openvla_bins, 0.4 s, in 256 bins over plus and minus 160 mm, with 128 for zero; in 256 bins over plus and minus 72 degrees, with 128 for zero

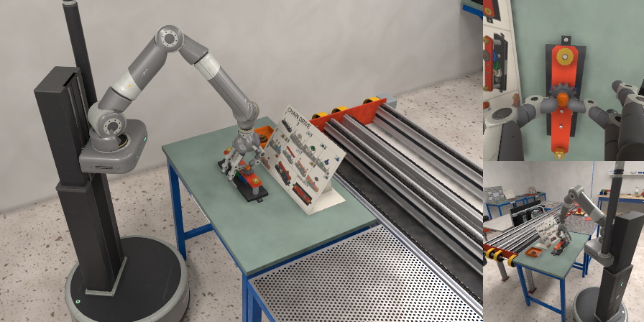R 24 24 2038, 2 79 61, -89 30 -36, 14, tips 0 -21 158, 30 95 176, 0 16 160, -30 97 176. Base. Camera 1352, 0 -80 -60

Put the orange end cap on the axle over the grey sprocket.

128 127 127 128 128 128 21 128 122 132 128 128 128 128 136 132 128 128 128 128 128 128
